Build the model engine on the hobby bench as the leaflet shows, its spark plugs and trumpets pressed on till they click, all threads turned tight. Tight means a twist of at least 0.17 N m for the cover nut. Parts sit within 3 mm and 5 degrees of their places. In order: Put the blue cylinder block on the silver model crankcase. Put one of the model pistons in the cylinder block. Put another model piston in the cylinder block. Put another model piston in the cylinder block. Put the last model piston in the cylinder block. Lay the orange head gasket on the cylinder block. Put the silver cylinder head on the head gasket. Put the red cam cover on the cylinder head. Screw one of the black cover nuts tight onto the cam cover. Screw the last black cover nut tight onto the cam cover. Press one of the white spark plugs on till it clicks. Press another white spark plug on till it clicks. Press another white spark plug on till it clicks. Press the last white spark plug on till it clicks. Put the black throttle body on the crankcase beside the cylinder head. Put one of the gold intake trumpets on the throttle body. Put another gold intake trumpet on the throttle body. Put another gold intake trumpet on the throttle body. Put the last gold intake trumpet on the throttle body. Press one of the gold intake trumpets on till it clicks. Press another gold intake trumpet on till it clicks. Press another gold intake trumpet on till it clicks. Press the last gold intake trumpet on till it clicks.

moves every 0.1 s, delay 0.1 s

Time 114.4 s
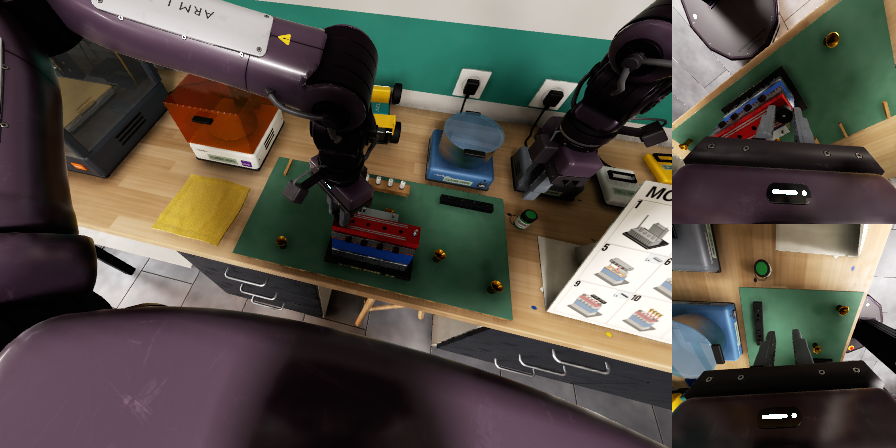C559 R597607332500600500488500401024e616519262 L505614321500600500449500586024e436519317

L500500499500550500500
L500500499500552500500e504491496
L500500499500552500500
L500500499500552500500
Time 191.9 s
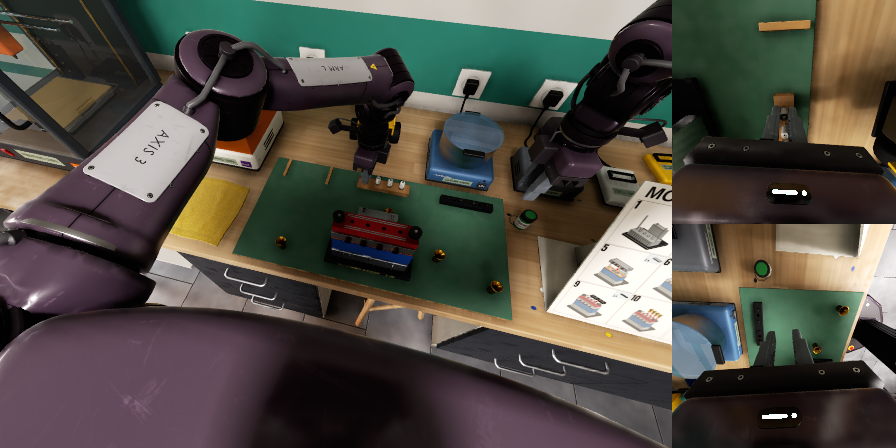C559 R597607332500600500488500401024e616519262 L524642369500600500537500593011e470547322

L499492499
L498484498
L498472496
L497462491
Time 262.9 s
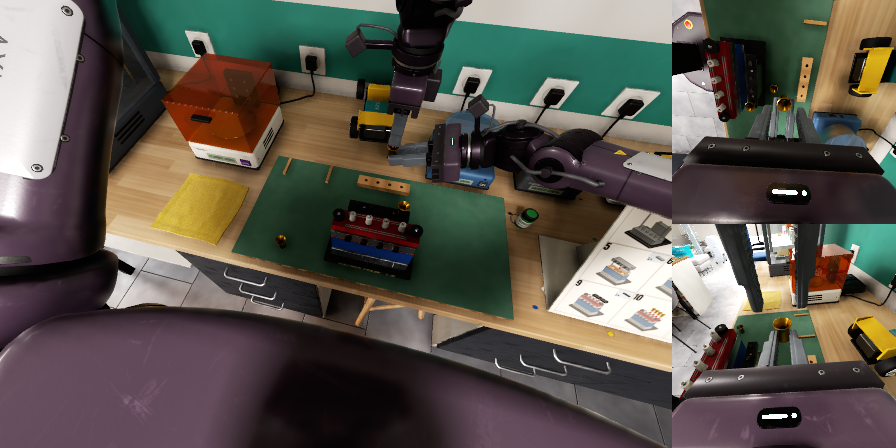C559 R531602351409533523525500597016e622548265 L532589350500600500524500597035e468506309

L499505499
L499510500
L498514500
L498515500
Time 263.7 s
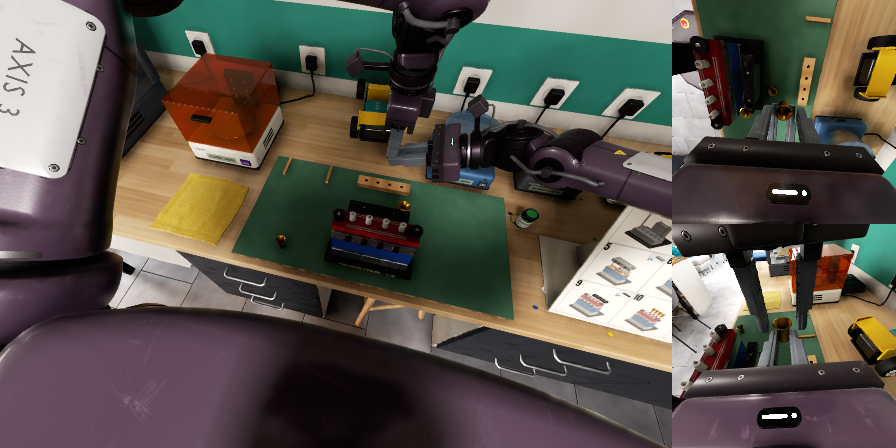C559 R531602351409533523525500597016e621548265 L532597351500600500524500597035e468510312

hold
hold
L499500499500500500465
hold
hold
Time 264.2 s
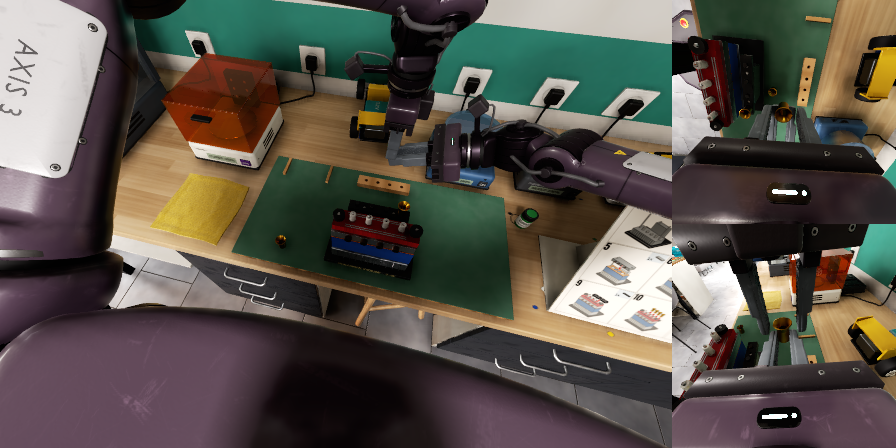C559 R531602351409533523525500597016e622548265 L532598351500600500524500597035e468510312

hold
hold
hold
hold
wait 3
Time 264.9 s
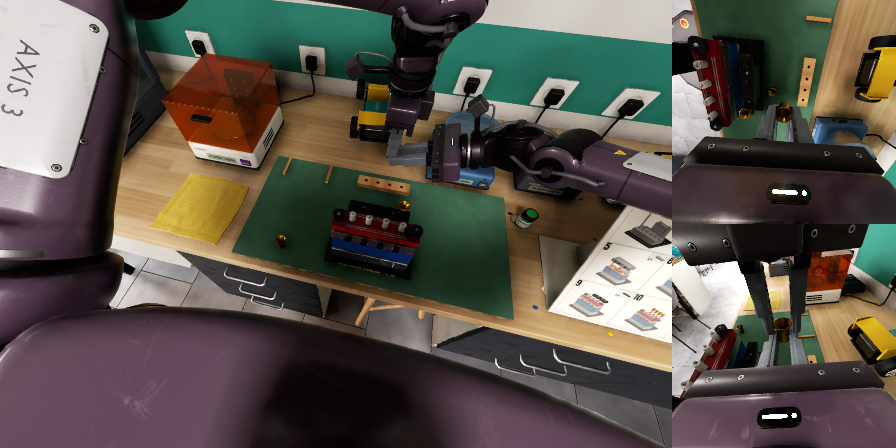C559 R531602351409533523525500597016e621548265 L532598351500600500524500597021e468510312

hold
hold
R498500499500500500515
hold
R499499499 L499499499
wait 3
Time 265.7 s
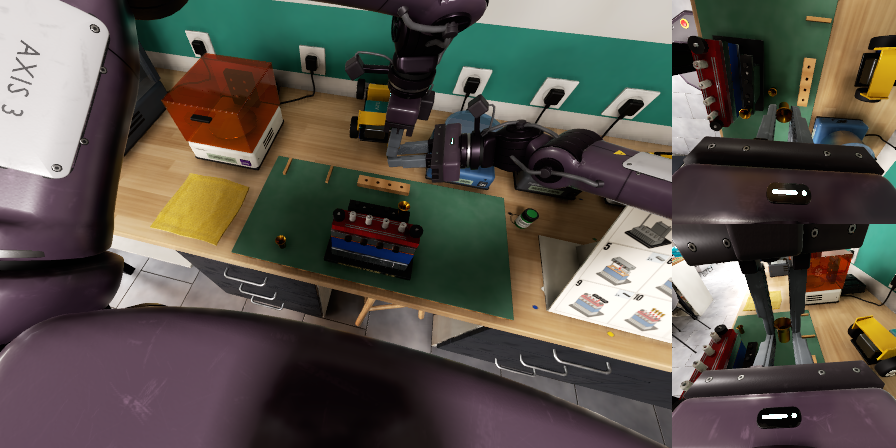C559 R531602351409533523525500597031e621548265 L532598351500600500524500597021e468510312

hold
hold
R504498498
R514494495
R523491492
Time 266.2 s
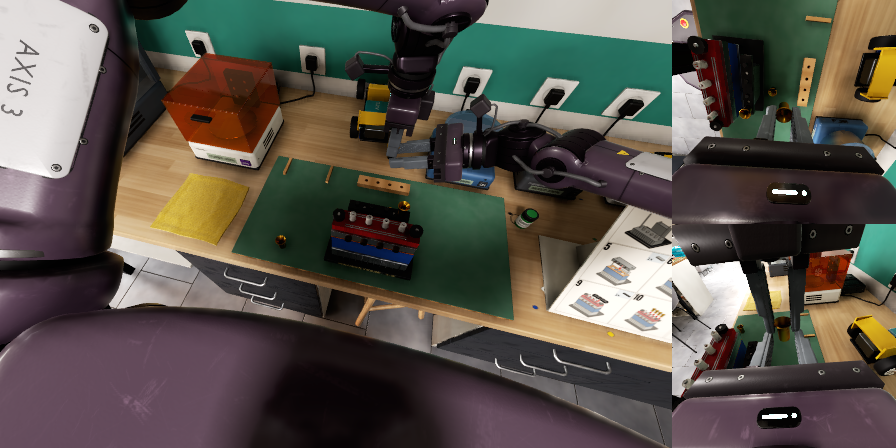C559 R534601350409533524525500597031e623547262 L532598351500600500524500597021e468510312

R528489491
R528490490500499499500
R526494490499499496500
R523497490497500491500e502481492
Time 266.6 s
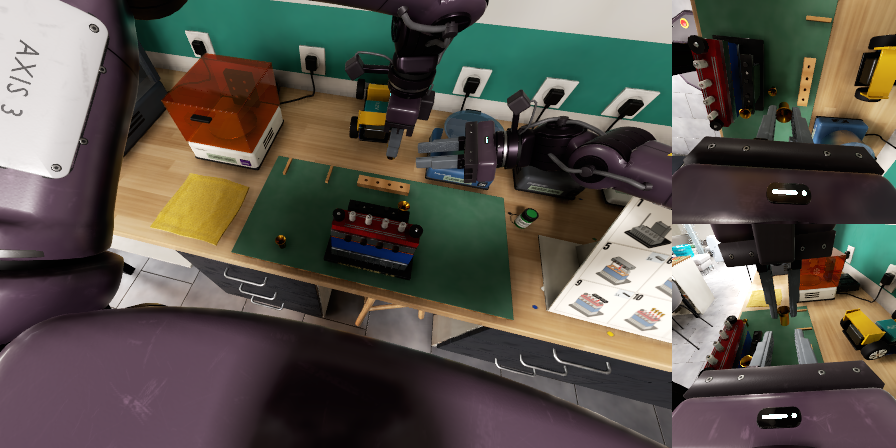C559 R546597346409535523524500597031e627544255 L532598351500600500524500597021e467510312

R522500489496500486500
R521502488496500483500 L498499495
R521504488496500482500e498481496 L498499489
R521503487495500482500e497485498 L497499478
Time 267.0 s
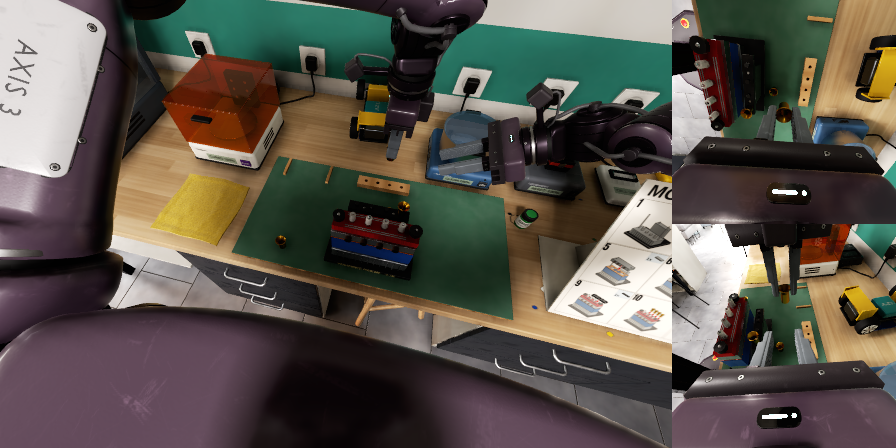C559 R557599342420556521525500597031e627534251 L531598349500600500524500597021e467510312

R521503487495499482500e496487501 L496500464
R521503487496499482500e495486502 L496504460
R520503487496500482500e495487503 L496512464e493501502
R521504487495500482500e495489505 L497522474
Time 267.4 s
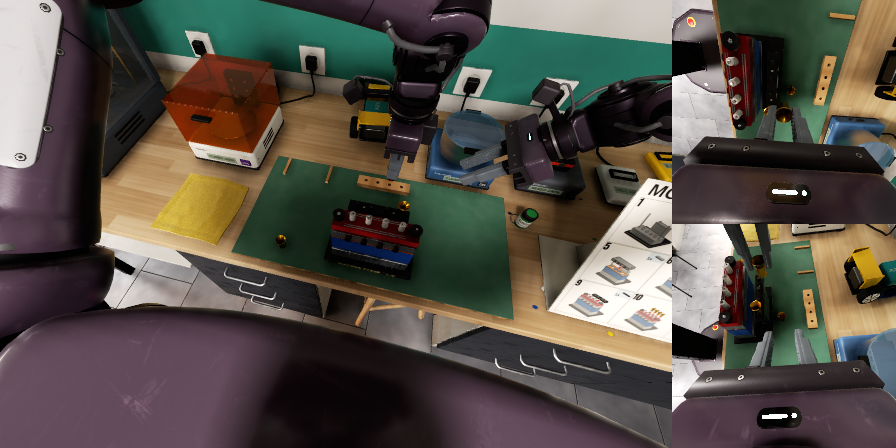C559 R567600336438577516525499597031e626528250 L530600334500600501524499597021e461509313

R522504488495500482500e494491507 L498530487
R523503488495500482500e493490508 L499530496
R522503487495499482500 L499522499
R522502487495499482500 L499512499
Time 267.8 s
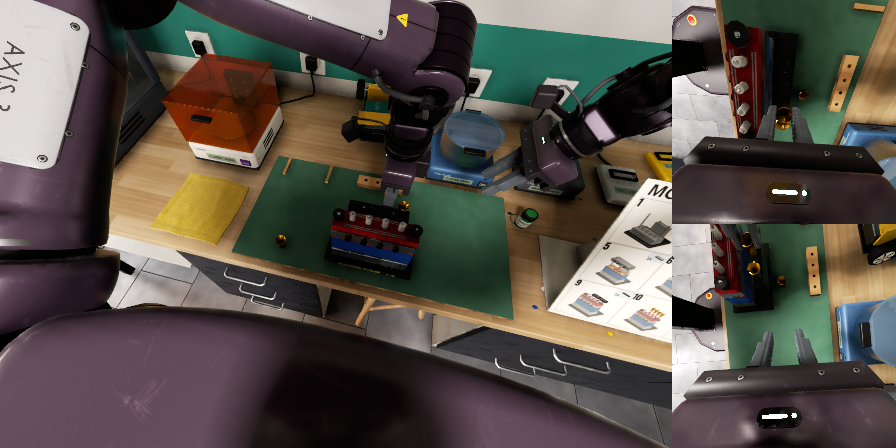C559 R577602331460591510524500597031e624524250 L530612330499600500524500597021e462514315

R522501486496500482500
R522501486496500482500
R522501487495500482500
R521501489495500484500
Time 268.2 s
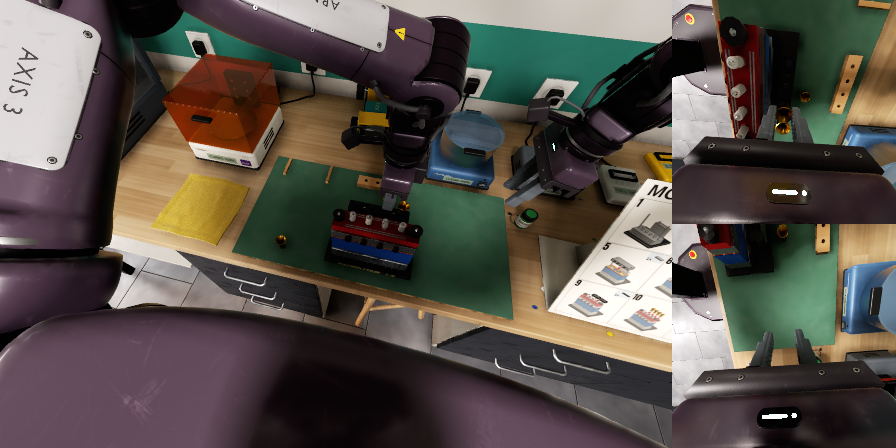C559 R587603325486599504524500597031e620517253 L530614330500600500524500597021e462515316

R517500491497500486500
R511500493498500490500
R504499496
hold
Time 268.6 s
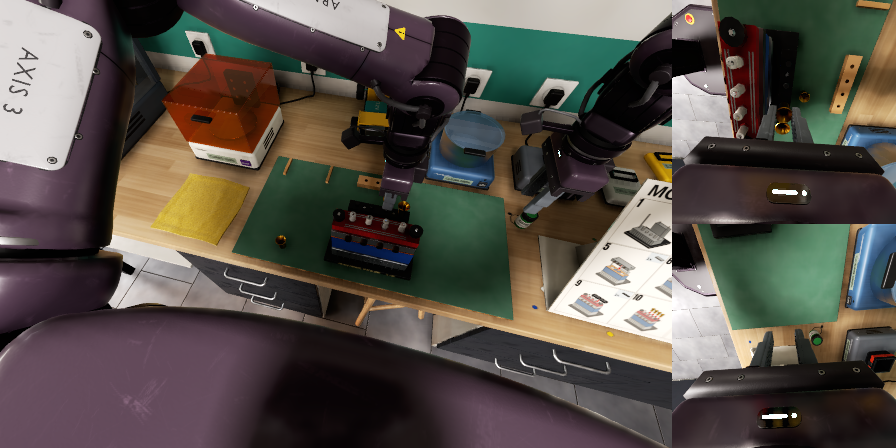C559 R593603323500600500524500597031e618515255 L530614330500600500524500597021e462515316

hold
hold
L498501500
L498502500
L499503500
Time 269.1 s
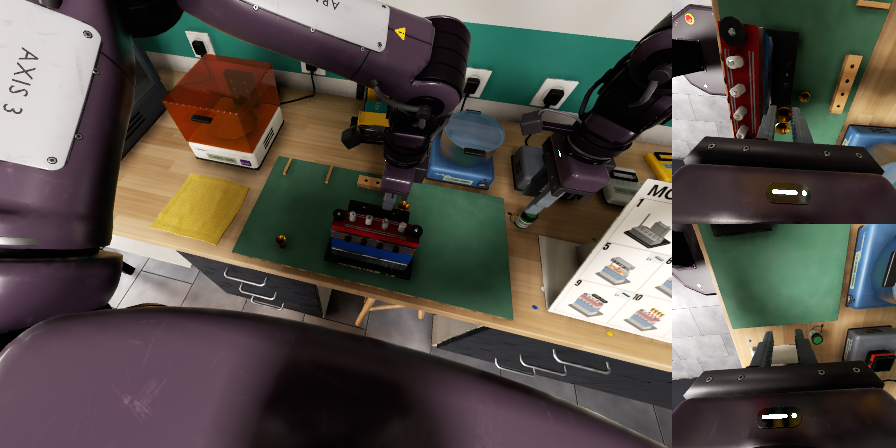C559 R593603323500600500524500597031e618515255 L530614330500600500524500597021e462515316

L499503500
L499504499
L499504499
hold
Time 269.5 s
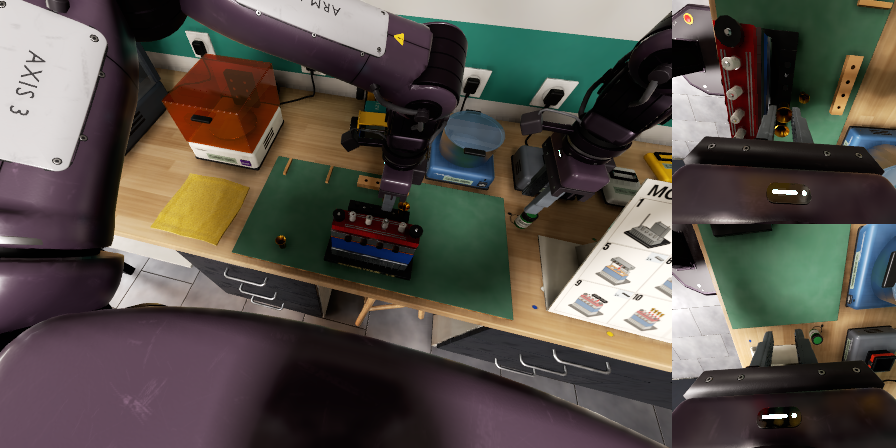C559 R593603323500600500524500597031e618515255 L530615331500600500524500597021e462516316

hold
hold
L500502498
L501501498
L501501499
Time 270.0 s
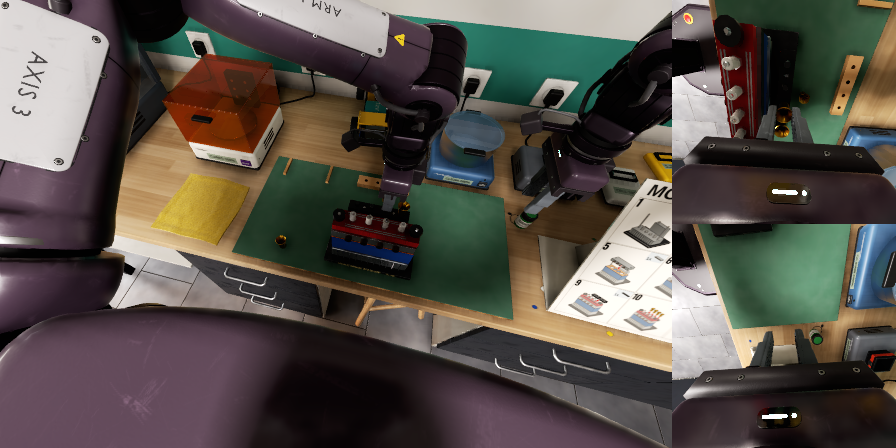C559 R593603323500600500524500597031e618515255 L531615331499600500524500597021e463516316

L499501500
L497500501
L496499501
L496499500
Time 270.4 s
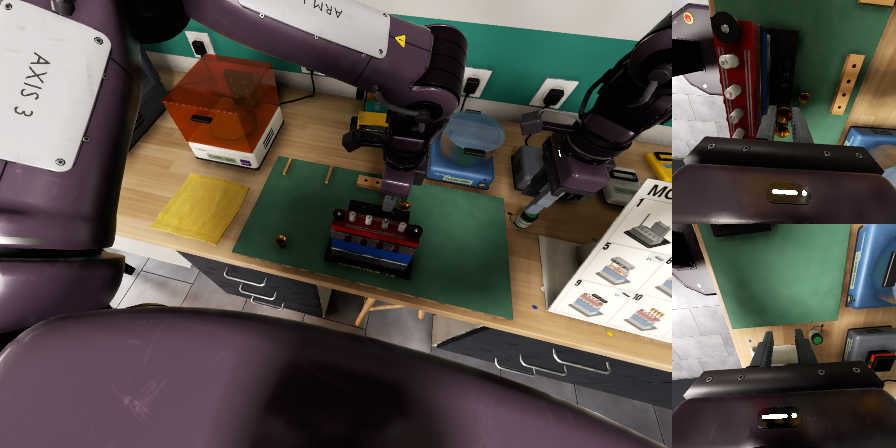C559 R593603323500600500524500597031e618515255 L530616331500600500524500597021e462517317

L496499499
L497499498
L497500497
L498500497
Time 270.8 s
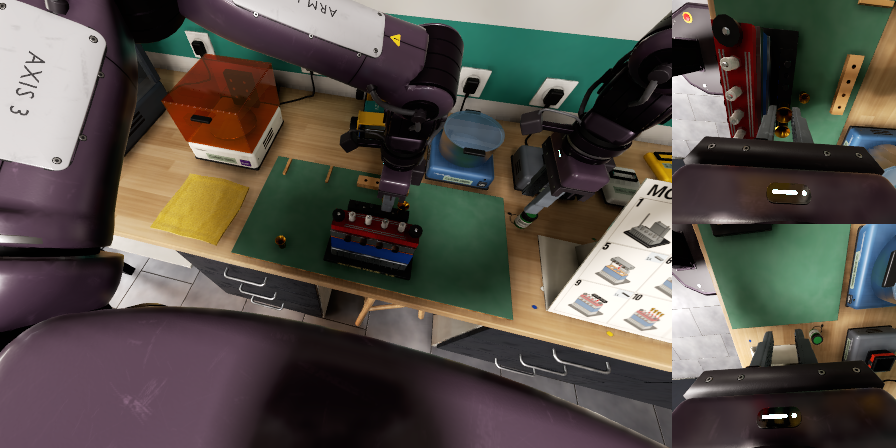C559 R593603323500600500524500597031e618515255 L530616331500600500524500597021e461516317

L499499498
L500500499
L499501500
hold
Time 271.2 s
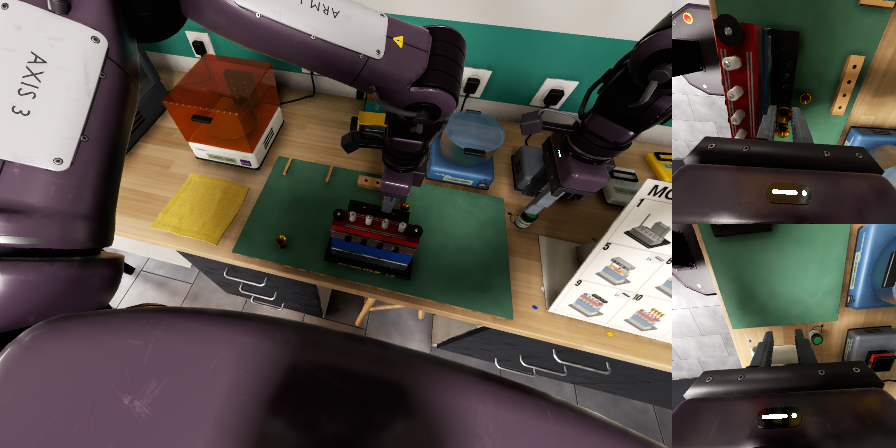C559 R593603323500600500524500597031e618515255 L530616330500600500524500597021e463517317

hold
hold
L499501500
L499502500
hold
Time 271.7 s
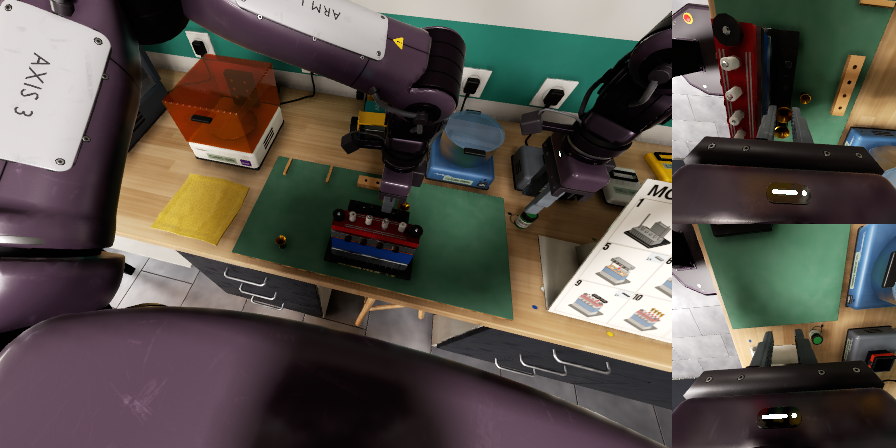C559 R593603323500600500524500597031e618515255 L530617331500600500524500597021e463517317

L498500499
hold
hold
L499499499500500500510
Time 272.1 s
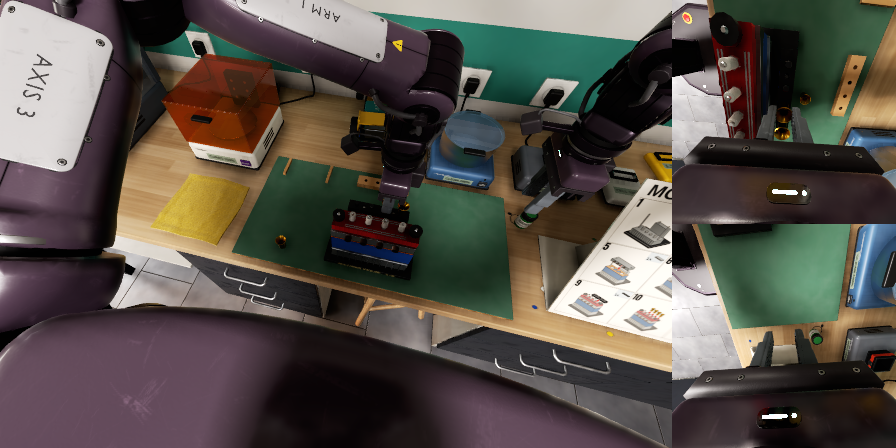C559 R593603323500600500524500597031e618515255 L530617331500600500524500597021e462517317

L499499499500500500509
hold
hold
L499498499
L499492499
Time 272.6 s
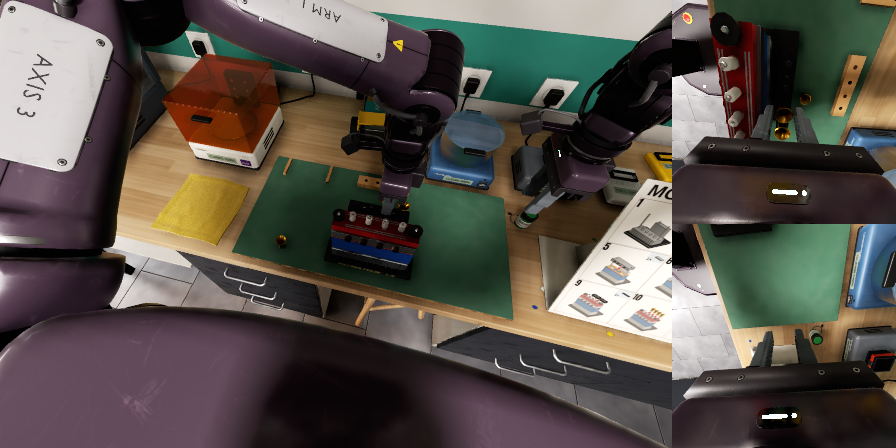C559 R593603323500600500524500597031e618515255 L530617331500600500524500597030e463517317

L499486499
L499487500500502499500
L499491501500505499505
L501495504499514498500
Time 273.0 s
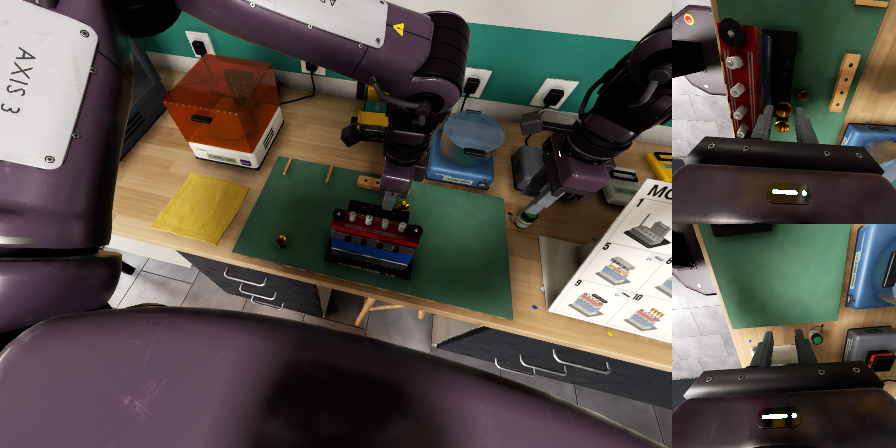C559 R593603323500600500524500597031e618515255 L531612331501600500528500596030e461515316

L504498507498524496500e500497498
L505500509497533495500e502497498
L506500511496540494500e505498498
L506499512494543494500e511499497
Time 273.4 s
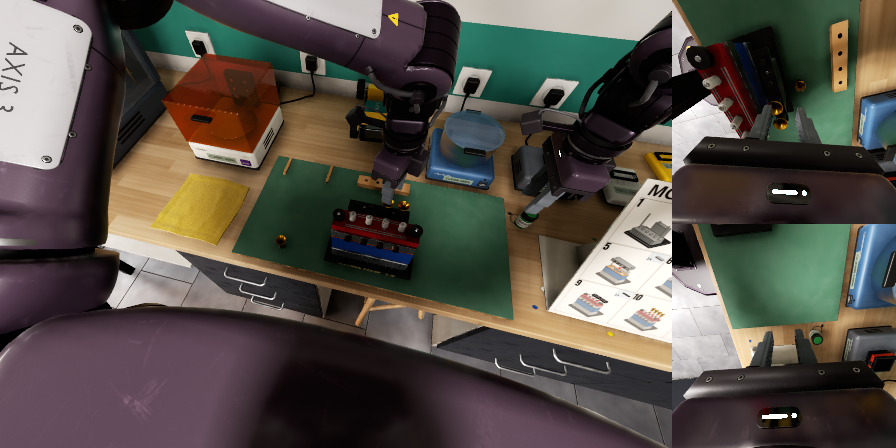C559 R593603323500600500524500597031e618515255 L533612335506600494569500573035e462513315

L505499512493543495500e519500495
L505502511493542496500
L504507510494538497500
L502518507496528499500e526520502
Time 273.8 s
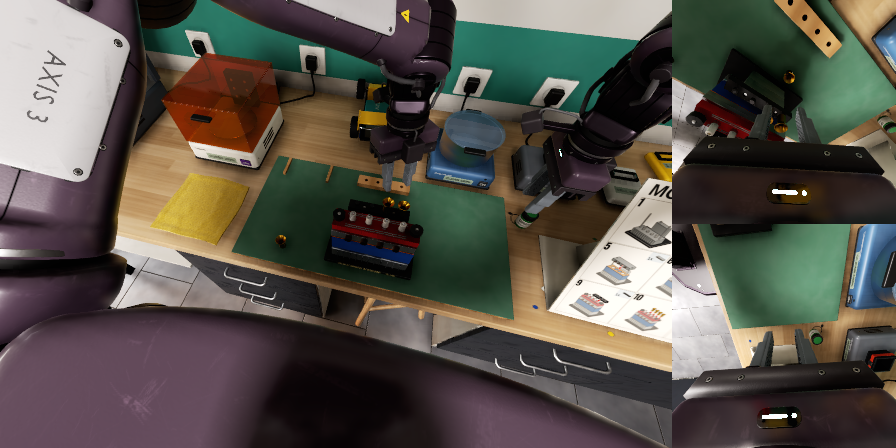C559 R593603323500600500524500597031e618514254 L536613340504598480598500519035e472513312

L500529504497518499500e519530508
L499536501e511534511
L498536500500502500500e507533510
L498528499e505526507
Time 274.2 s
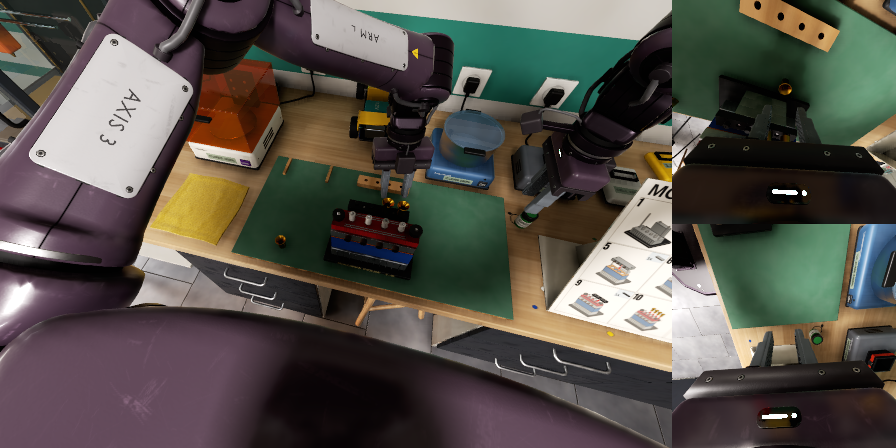C559 R593603323500600500524500597031e618515254 L536628342500597476600500502035e476526316

L499517499e504519504
L499507499
hold
hold
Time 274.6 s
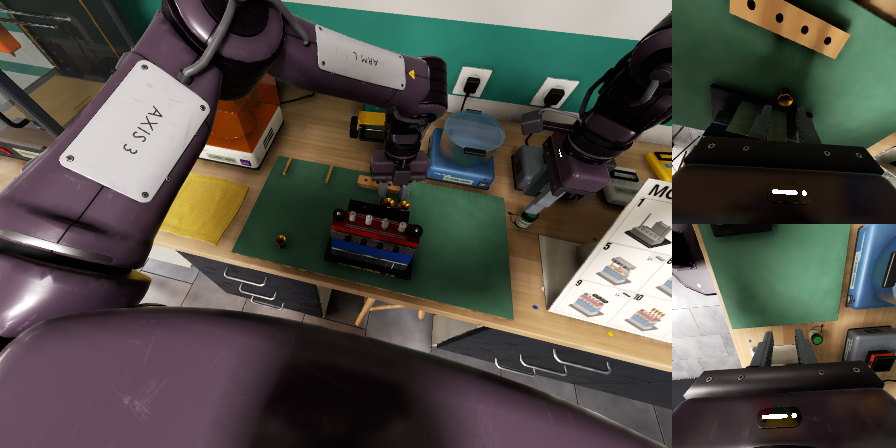C559 R593603323500600500524500597031e618515254 L536632342500597476600500502035e477531317

L499505499
L499511499
L500515499
L500516500
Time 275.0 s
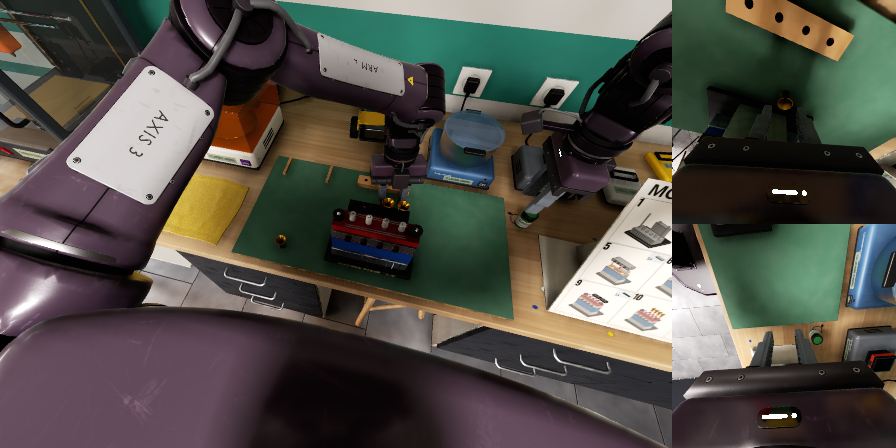C559 R593603323500600500524500597031e618515254 L536636342500597476600500503035e478534318

L499514499e505516501
L498509499e503514501
L498505499e503509500
L499502499e501506501
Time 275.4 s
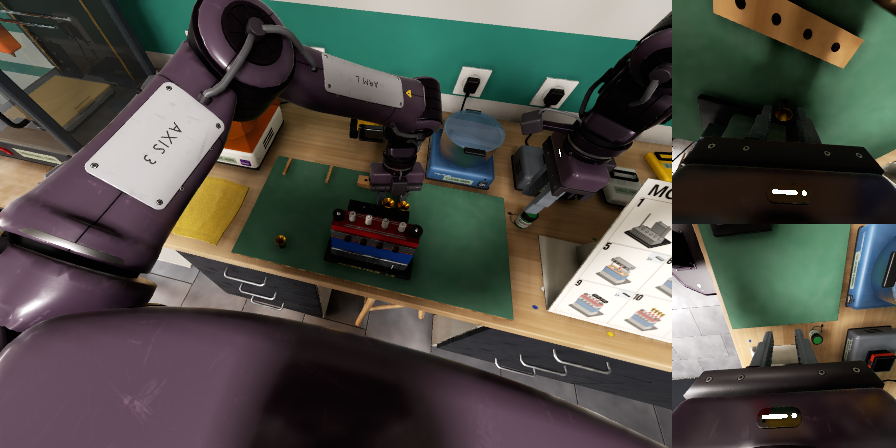C559 R593603323500600500524500597031e618515254 L536641342500597476600500503035e478538318

Le502504500
hold
L499499499500500500465
hold
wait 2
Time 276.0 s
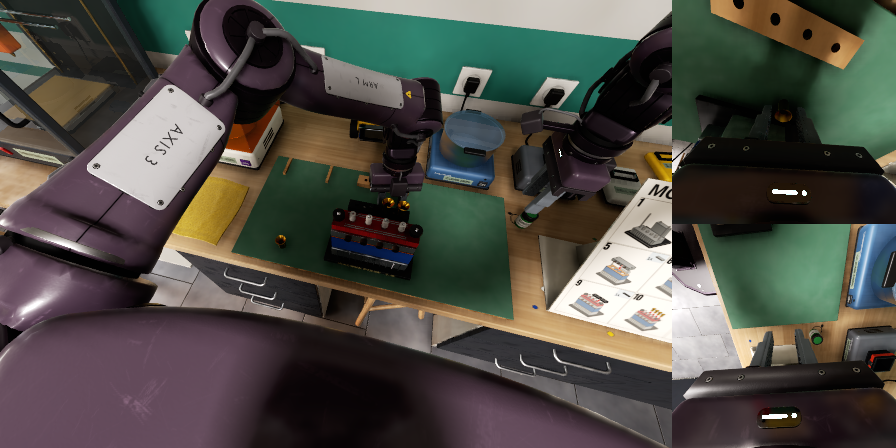C559 R593603323500600500524500597031e618515254 L536642342500597476600500503035e478539319

hold
hold
hold
hold
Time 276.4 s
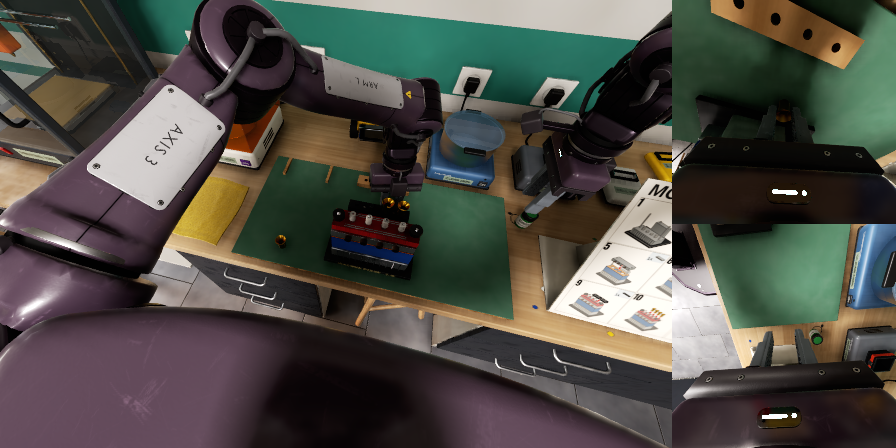C559 R593603323500600500524500597031e618515254 L536642342500597476600500503021e478539319

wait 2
L498491499
L498482499
L499470499
L499461498
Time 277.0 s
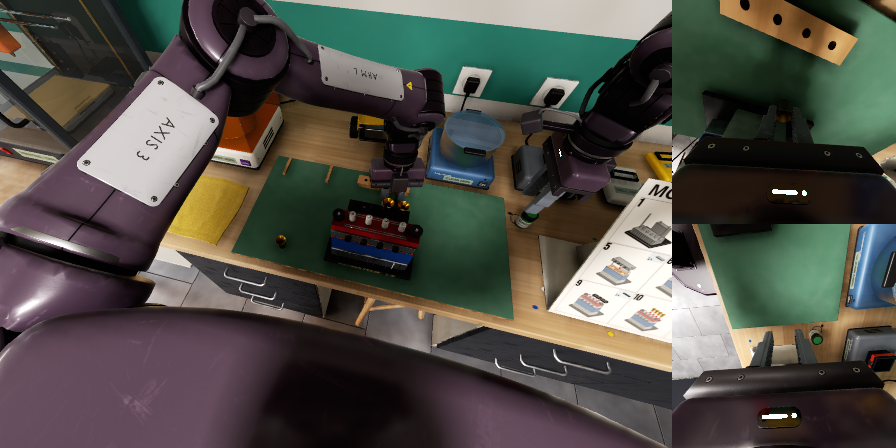C559 R593603323500600500524500597031e618514254 L536634342501597477600500502021e477534318

L498457499500499500500
L497457498500497500500
L495457495500489500500
L491460492499479500500
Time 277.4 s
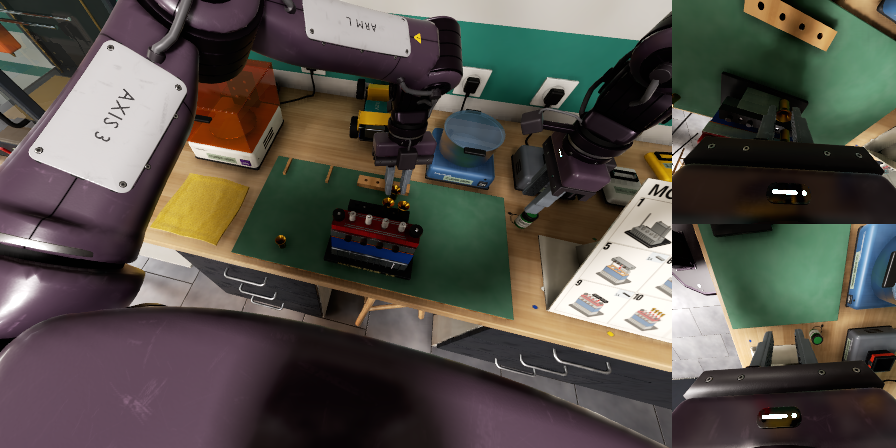C559 R593603323500600500524500597031e618515254 L536615341502597477599500510021e471524317

L487472490499469500500
L484484489500461500500e455502509
L483493489500458500500e454508508
L484497489500458500500e458513506
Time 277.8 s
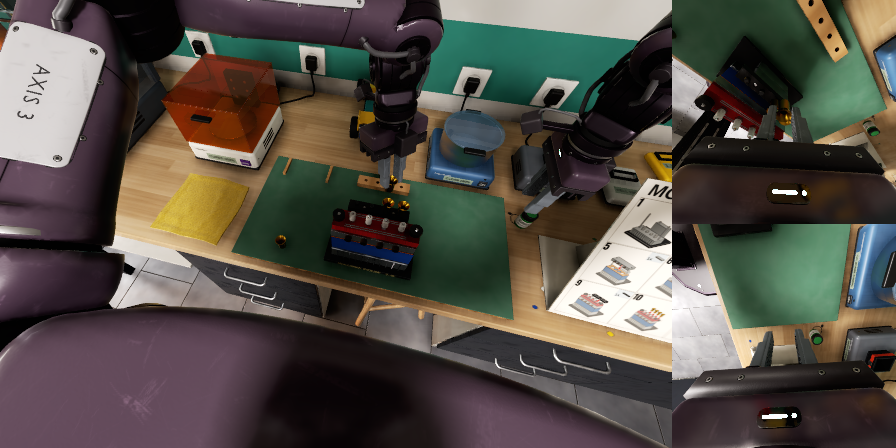C559 R593603323500600500524500597031e618515254 L530607337514597482579499561021e452523320

L485500489499459500500e463514503
L485499490499461500500e467511500
L487499492500469500500
L491500494500478500500
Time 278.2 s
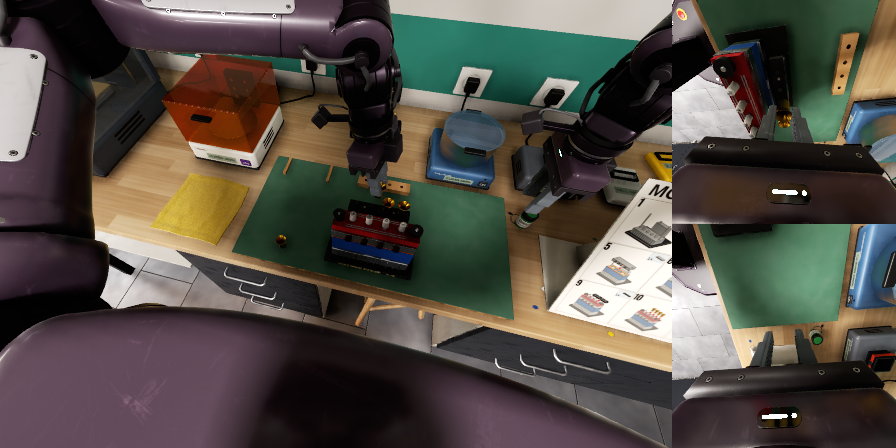C559 R593603323500600500524500597031e618515254 L524607333522597492535500594021e437528321

L495506496500488500500
L498511498
L499513500
L499512500
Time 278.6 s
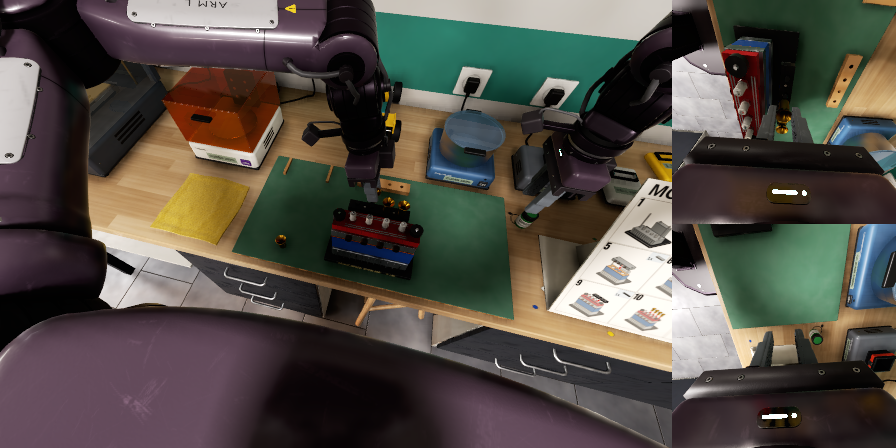C559 R593603323500600500524500597031e618515254 L523611332523597495524500597021e435531321

L499508499
hold
hold
hold
hold
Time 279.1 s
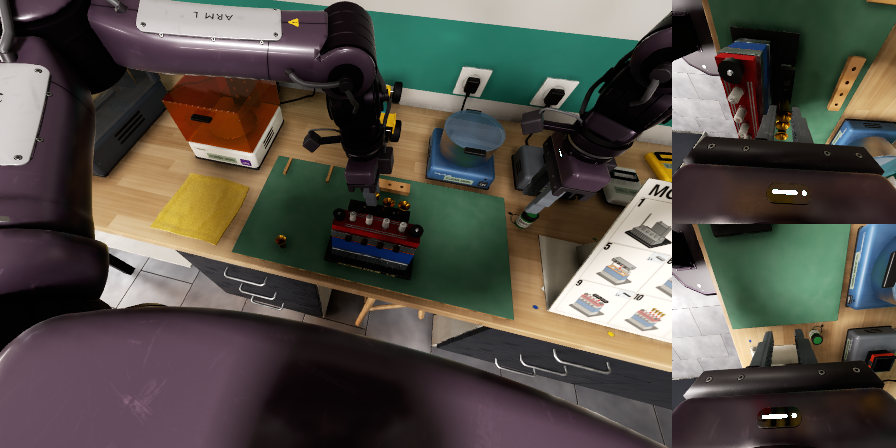C559 R593603323500600500524500597031e618515254 L523613332523597495525500597021e435532321

hold
L500499499
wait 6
L499501499
L499502500
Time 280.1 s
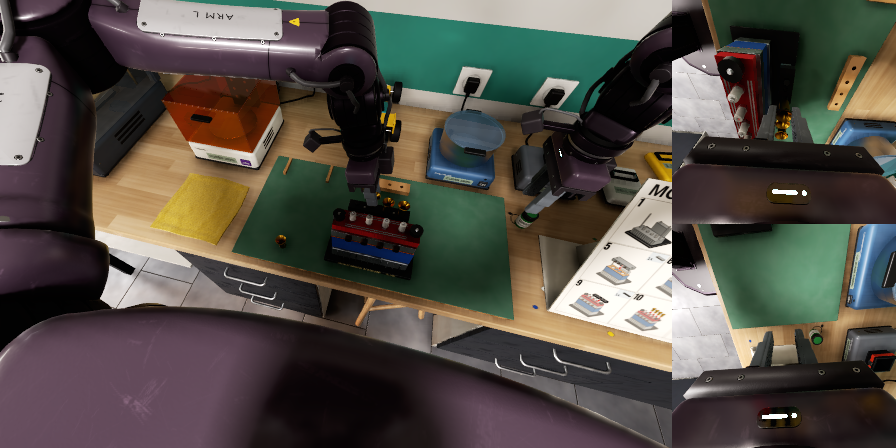C559 R593603323500600500524500597031e618515254 L523613332523597495525500597021e436532322

L499503500
L499504499
L499504498
L499504499
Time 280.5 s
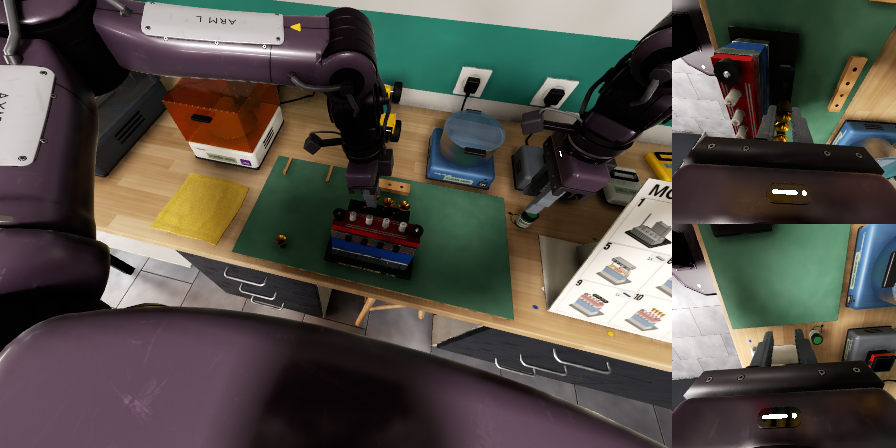C559 R593603323500600500524500597031e618515254 L523615332523597495525500597021e436533322

hold
L499500499
hold
hold
L499501499
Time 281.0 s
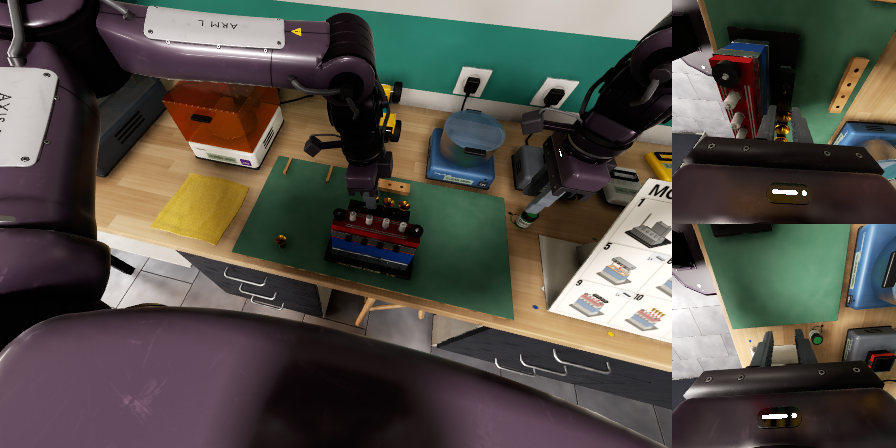C559 R593603323500600500524500597031e618515254 L523616332523597495525500597021e436533322

L499502499
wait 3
L500501499500500500510
hold
hold
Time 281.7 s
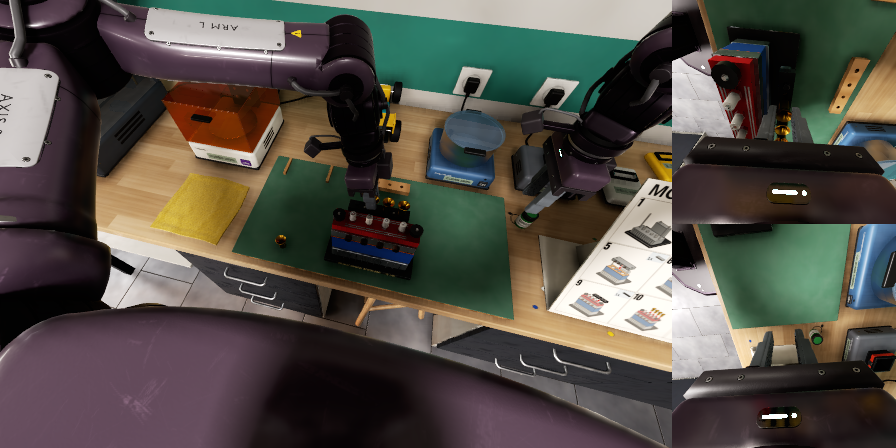C559 R593603323500600500524500597031e618515255 L523616332523597495525500597021e436534322

hold
hold
hold
L499494499
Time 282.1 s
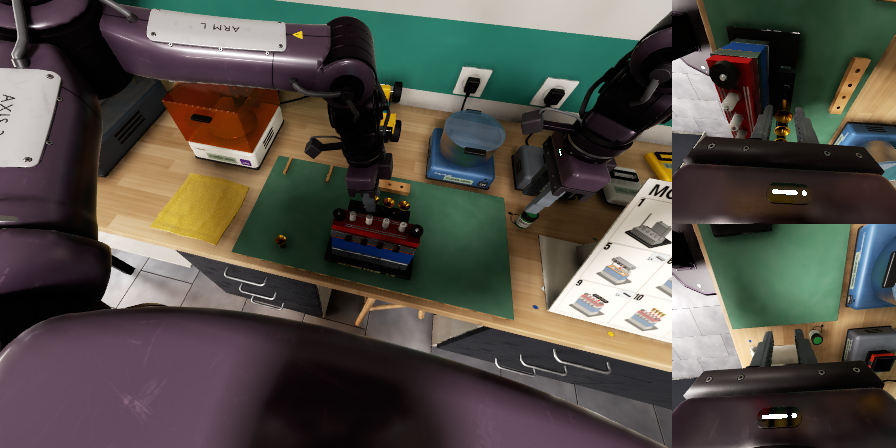C559 R593603323500600500524500597031e618515254 L523617332523597495525500597031e436534322

L499486499
L498478499
L496471499e497485496
L489474497500500501504e493486495
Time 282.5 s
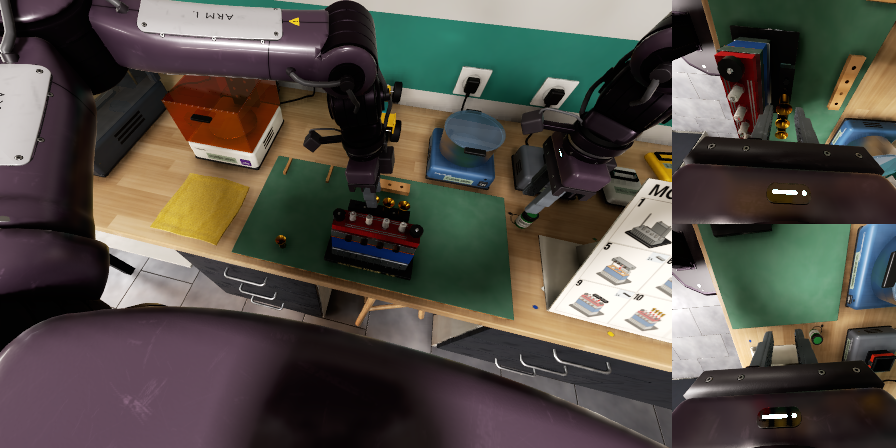C559 R593603323500600500524500597031e618514254 L523610332523597495525500597031e435529321

L477485494500500503500e487490494
L464496492501500504500e479486489
L453501491502500506500e472488487
L447508489502500507500e471490485
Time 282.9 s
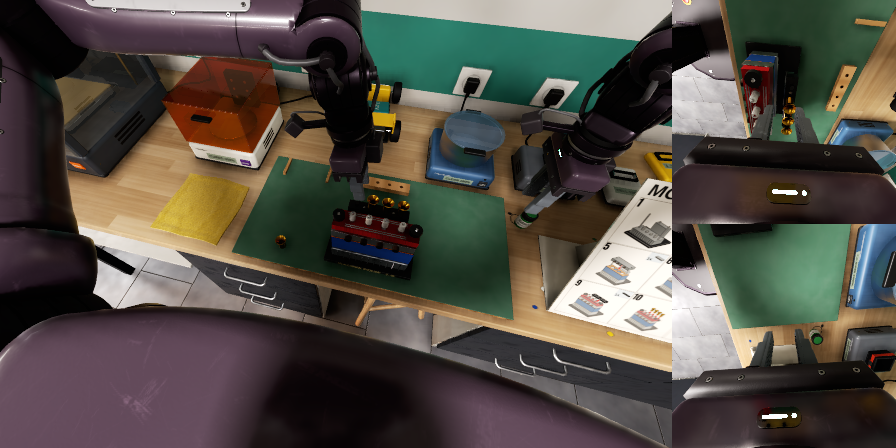C559 R593603323500600500524500597031e618515254 L511605330518598496525499597033e425524316

L446519488501500507500e473496486
L446529488501500507500e473505488
L446536489502500507500e474514490
L451539490502500507500e477517492
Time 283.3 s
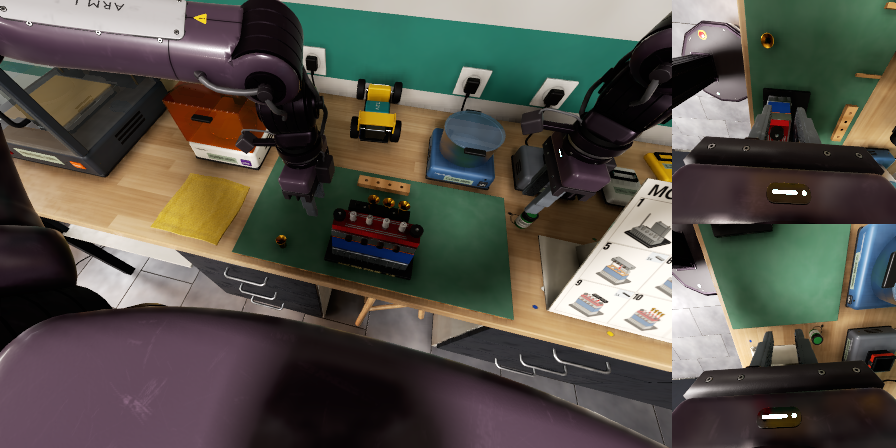C559 R593603323500600500524500597031e618515255 L488615325508600498524500597035e412526310

L459539491501500506500e483518495
L472533493501500504500e489518498
L486522496501500502500e496515501
L495512498
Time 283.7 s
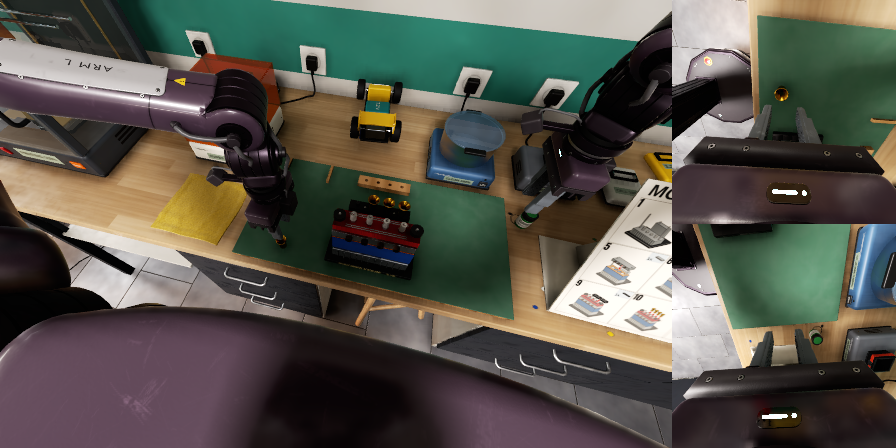C559 R593603323500600500524500597031e619515255 L473630322501600500524500597035e406533308

L499504499
hold
hold
hold
hold
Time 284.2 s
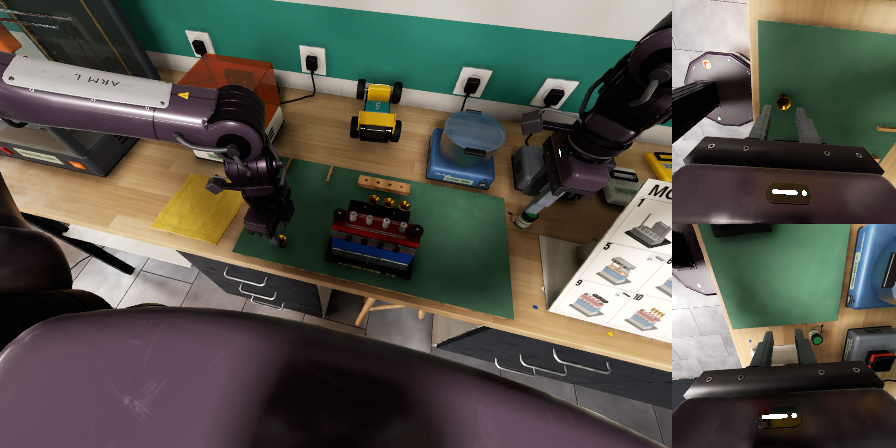C559 R593603323500600500524500597031e618515255 L472632322500600500524500597035e406534308

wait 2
L500505499
L499511499
L499515499
L499516499
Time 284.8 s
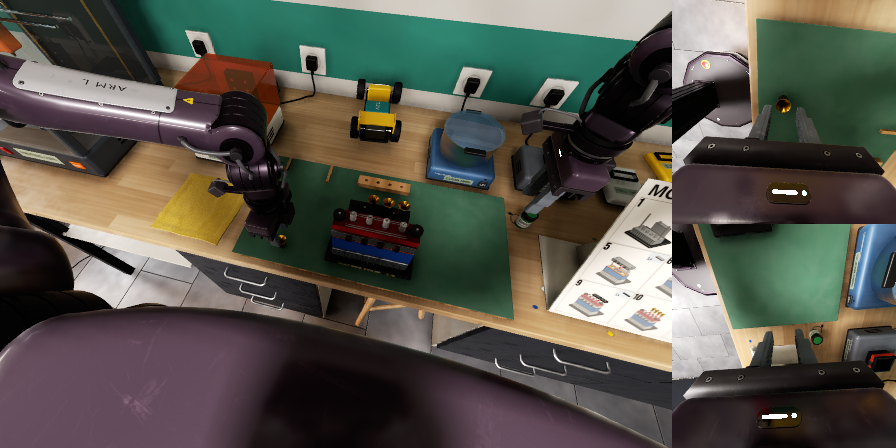C559 R593603323500600500524500597031e618515255 L472637322500600500524500597035e406536309

L499513499
L499510498
L500506499
hold
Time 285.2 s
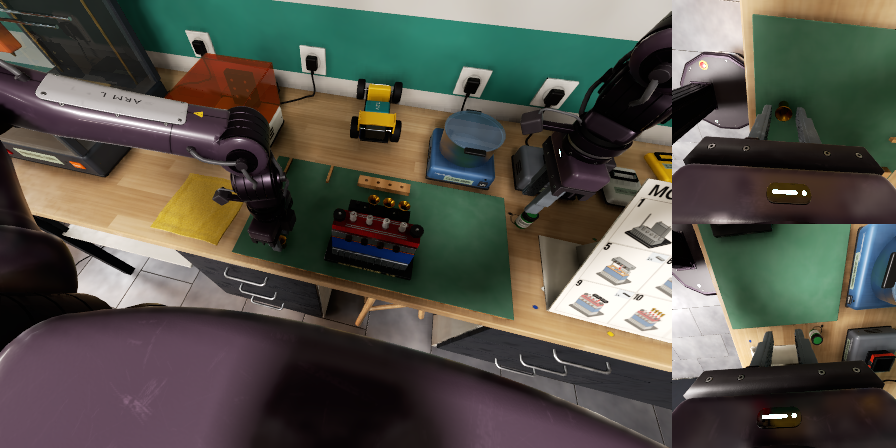C559 R593603323500600500524500597031e618515255 L472641322500600500524500597035e407538310

L500500499
L500500499500500501465
hold
L500499499500500500500
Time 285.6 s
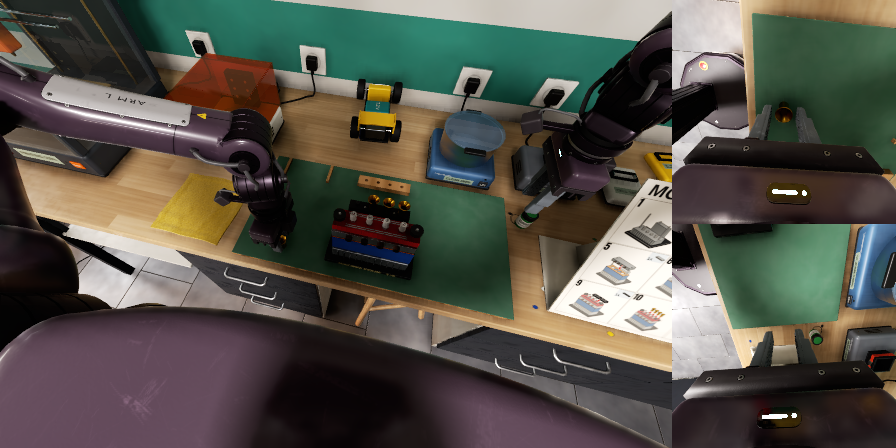C559 R593603323500600500524500597031e618515255 L472642322499600500525500597035e408538311

hold
hold
hold
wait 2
L500491500
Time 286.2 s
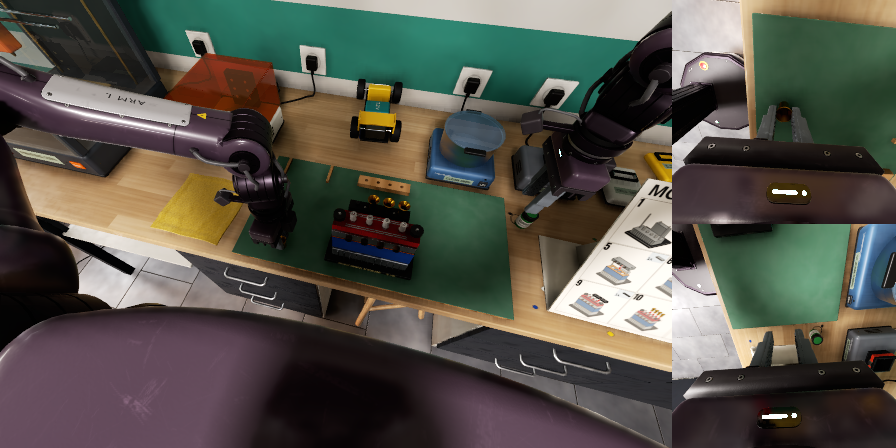C559 R593603323500600500524500597031e618515255 L472642322500600500525500597021e408538311

L500482500
L503471499
L508462500e503482498
L520457505e514475504
